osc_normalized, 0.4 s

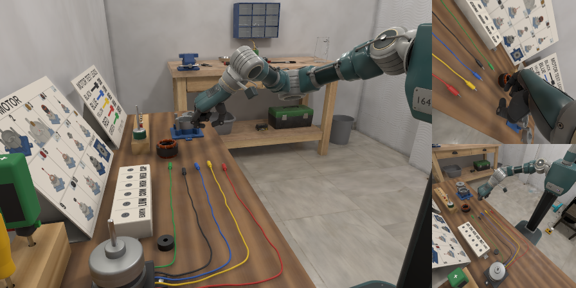R 531 -352 927, -6 -35 -94, 100 -7 -3, 8, tips 17 30 106, 18 63 107, 6 43 75, -10 41 66, -21 39 59. Base. Camera 773 449 1222, -29 -88 -38, -95 32 -1

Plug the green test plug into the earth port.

[0.365, 0.030, -0.139, -0.356, 0.034, -0.063, 0.82, 0.000, 0.000, 0.000, 0.000, 0.000, 0.000, 0.000, 0.000, 0.000, 0.000, 0.000, 0.000, 0.000, 0.000, 0.000, 0.000, 0.000, 0.000]
